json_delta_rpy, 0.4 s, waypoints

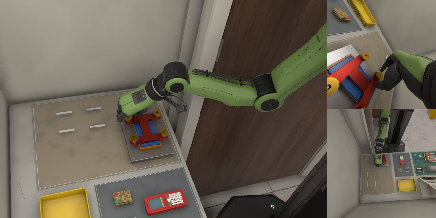R 618 -213 882, 14 -33 -93, 94 33 2, 20, tips 14 22 124, 16 71 125, 6 43 72, -10 40 64. Base. Camera 670 477 1706, -15 -65 -74, -99 10 11

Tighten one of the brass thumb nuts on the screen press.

{"arm": {"position": {"x": -0.8, "y": 0.4, "z": -2.5}, "rotation": {"roll": -5.1, "pitch": -1.6, "yaw": 6.1}, "grip": 0.12, "thumb": {"thumb_x": 0.4, "thumb_y": 6.5, "thumb_z": 0.0}, "index": {"index_x": -0.6, "index_y": -4.8, "index_z": -0.3}, "middle": {"middle_x": 0.0, "middle_y": 0.2, "middle_z": 1.7}, "ring": {"ring_x": 0.0, "ring_y": 0.3, "ring_z": 1.8}}}
